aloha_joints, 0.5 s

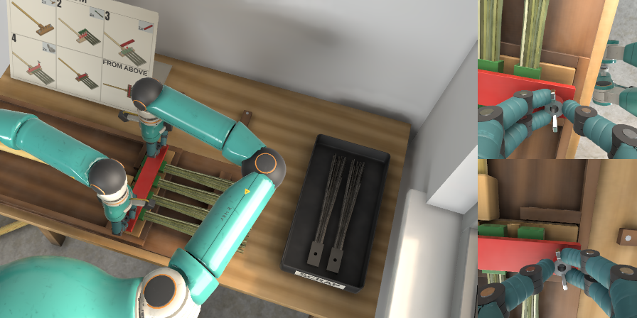R joints 114 62 -68 102 98 -95 73, 513 -134 67, 1 1 -100, 99 -10 0, 7, tips 0 -11 145, 12 11 146, -12 15 146. L joints 128 26 -71 113 -79 90 -71, 309 -88 65, 0 0 -100, -99 10 0, 8, tips 0 13 145, 12 -12 146, -12 -13 146. Torso joints 360. Base. Camera -141 -347 1269, 47 0 -88, 7 -100 4
[2.228, 0.455, -1.247, 1.970, -1.385, 1.579, -1.236, 0.07, 0.000, 0.013, 0.145, 0.012, -0.012, 0.146, -0.012, -0.013, 0.146, 1.987, 1.076, -1.187, 1.784, 1.706, -1.655, 1.272, 0.06, 0.000, -0.011, 0.145, 0.012, 0.011, 0.146, -0.012, 0.015, 0.146, 0.360, 0.000, 0.000, 0.000]

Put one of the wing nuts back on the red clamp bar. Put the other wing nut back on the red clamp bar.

[2.222, 0.466, -1.248, 1.955, -1.386, 1.582, -1.256, 0.13, 0.000, 0.018, 0.145, 0.012, -0.017, 0.146, -0.012, -0.018, 0.146, 1.989, 1.062, -1.189, 1.750, 1.702, -1.662, 1.250, 0.12, 0.000, -0.016, 0.145, 0.012, 0.016, 0.146, -0.012, 0.020, 0.146, 0.360, 0.000, 0.000, 0.000]
